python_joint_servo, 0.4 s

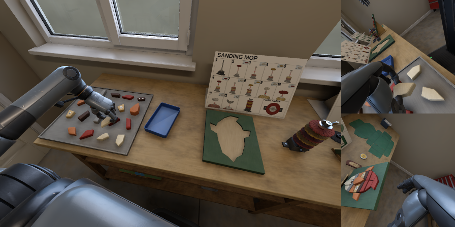R joints 130 88 -123 51 -95 108 -113, 488 -586 1181, -12 21 -97, -13 -97 -19, 96, tips 17 -13 122, 29 106 123, 6 107 125, -18 107 121. L joints -21 68 25 111 108 -88 -70, 379 439 861, 0 1 -100, -20 98 1, 13, tips 17 -26 108, 26 -65 109, 6 -45 64, -14 -42 57. Torso joints 588. Base. Head 22 48. Camera 123 29 1341, 62 25 -74, 37 -93 0
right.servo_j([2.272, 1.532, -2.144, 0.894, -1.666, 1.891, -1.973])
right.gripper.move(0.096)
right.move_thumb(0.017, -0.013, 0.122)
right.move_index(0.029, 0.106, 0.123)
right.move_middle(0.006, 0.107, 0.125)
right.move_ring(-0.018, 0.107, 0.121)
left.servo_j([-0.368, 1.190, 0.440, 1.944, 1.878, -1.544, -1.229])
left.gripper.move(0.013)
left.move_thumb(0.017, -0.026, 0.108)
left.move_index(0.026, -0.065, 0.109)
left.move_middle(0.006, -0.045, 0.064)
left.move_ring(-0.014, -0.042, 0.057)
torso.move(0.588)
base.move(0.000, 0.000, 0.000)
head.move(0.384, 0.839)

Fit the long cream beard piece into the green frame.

right.servo_j([2.272, 1.531, -2.144, 0.893, -1.665, 1.891, -1.974])
left.servo_j([-0.196, 1.205, 0.192, 2.156, 1.783, -1.369, -0.952])
left.gripper.move(0.000)
left.move_thumb(0.017, -0.029, 0.106)
left.move_index(0.026, -0.060, 0.107)
left.move_ring(-0.013, -0.042, 0.057)
head.move(0.382, 0.839)
